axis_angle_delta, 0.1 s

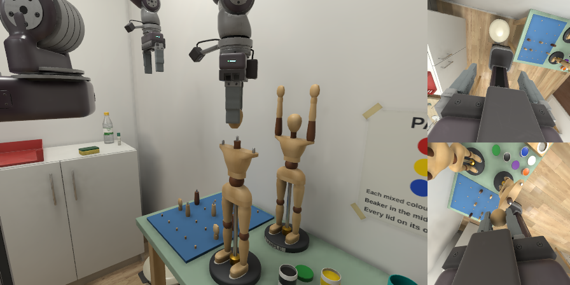R 361 -393 352, 1 1 -100, -77 -64 -1, 33. L 401 103 490, 0 0 -100, 0 -100 0, 94. Base. Camera 24 -757 400, 60 77 -21, 79 -61 0

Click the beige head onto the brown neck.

right position: -1.4 -2.5 0.4; rotation: -0.58 0.52 0.64 0.9; gripper: 2.3
left position: 0.0 -0.1 0.0
base: 0.0 0.0 0.0
